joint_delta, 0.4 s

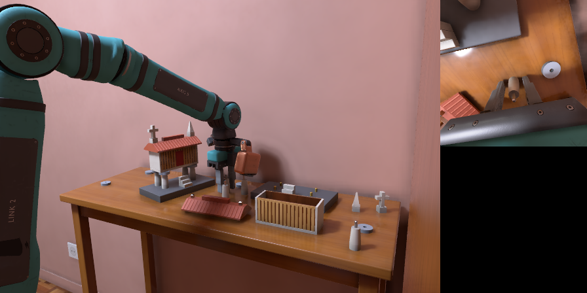R joints -41 6 108 0 66 91, 537 415 20, 0 0 -100, 77 64 0, 38. Camera 448 -567 349, 7 98 -20, 100 -8 -4

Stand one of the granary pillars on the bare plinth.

R500500500500501500462
